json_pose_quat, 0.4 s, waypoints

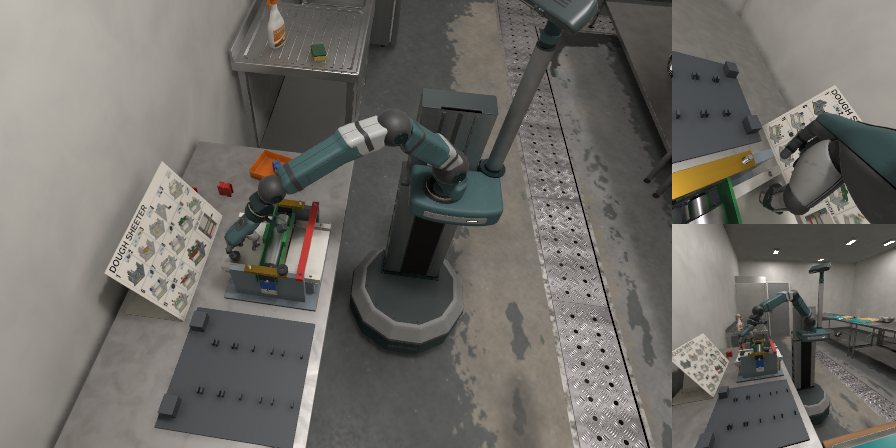R 437 -586 214, -1 0 -100, 54 -84 0, 29, tips 15 16 124, 15 78 126, 7 43 74. Base. Camera 1099 -242 1305, -59 -7 -80, -14 99 2
{"arm": {"position": [0.437, -0.586, 0.214], "rotation": [0.001, -0.960, -0.279, 0.006], "gripper": 0.029, "thumb": [0.015, 0.016, 0.124], "index": [0.015, 0.078, 0.126], "middle": [0.007, 0.043, 0.074]}, "base": [0.000, 0.000, 0.000]}

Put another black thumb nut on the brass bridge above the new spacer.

{"arm": {"position": [0.402, -0.640, 0.170], "rotation": [-0.002, -0.970, -0.242, 0.004], "thumb": [0.015, 0.017, 0.124]}}
